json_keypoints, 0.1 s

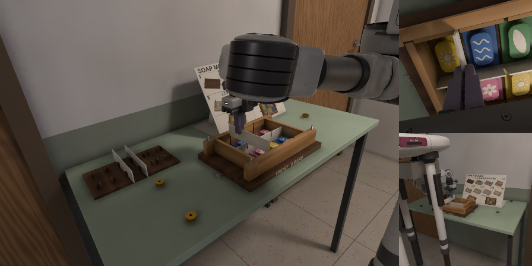R 579 106 99, 0 -1 -100, -2 -100 1, 2. Base. Camera 77 634 445, 73 -53 -44, -61 -79 -7
{"arm": {"points": [578.5, 106.6, 219.3, 579.0, 116.8, 99.2, 578.6, 95.0, 99.3]}, "base": [0.0, 0.0, 0.000]}

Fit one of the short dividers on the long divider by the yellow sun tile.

{"arm": {"points": [579.4, 107.2, 214.3, 579.9, 116.3, 94.2, 579.5, 96.3, 94.3]}, "base": [-0.3, 0.0, 0.000]}
